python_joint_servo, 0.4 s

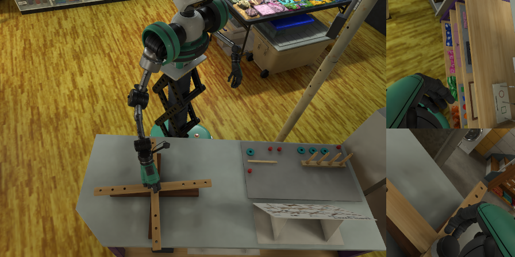R joints -3 30 40 89 30 -69 -7, 372 -618 956, -1 0 -100, 88 -48 -1, 43, tips 15 18 124, 23 76 125, 6 76 126, -10 40 63, -21 39 58. L joints -53 25 21 132 65 -56 61, 238 217 946, 12 -90 -41, -59 -40 70, 52, tips 15 -13 124, 21 -80 125, 4 -81 125, -12 -80 121, -27 -83 110. Torso joints 410. Base. Camera 763 -928 2077, -34 49 -80, 76 65 8
right.servo_j([-0.053, 0.525, 0.693, 1.562, 0.524, -1.209, -0.125])
right.gripper.move(0.043)
right.move_thumb(0.015, 0.018, 0.124)
right.move_index(0.023, 0.076, 0.125)
right.move_middle(0.006, 0.076, 0.126)
right.move_ring(-0.010, 0.040, 0.063)
right.move_little(-0.021, 0.039, 0.058)
left.servo_j([-0.926, 0.433, 0.362, 2.310, 1.142, -0.973, 1.073])
left.gripper.move(0.052)
left.move_thumb(0.015, -0.013, 0.124)
left.move_index(0.021, -0.080, 0.125)
left.move_middle(0.004, -0.081, 0.125)
left.move_ring(-0.012, -0.080, 0.121)
left.move_little(-0.027, -0.083, 0.110)
torso.move(0.410)
base.move(0.000, 0.000, 0.000)

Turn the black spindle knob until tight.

right.servo_j([0.094, 0.806, 0.582, 1.089, 1.181, -1.415, -1.184])
right.move_thumb(0.015, 0.019, 0.124)
right.move_middle(0.006, 0.076, 0.125)
right.move_ring(-0.010, 0.040, 0.065)
right.move_little(-0.021, 0.039, 0.059)
left.servo_j([-0.926, 0.434, 0.364, 2.312, 1.141, -0.975, 1.076])
left.move_middle(0.004, -0.082, 0.125)
left.move_ring(-0.012, -0.080, 0.122)
left.move_little(-0.027, -0.082, 0.109)
torso.move(0.409)
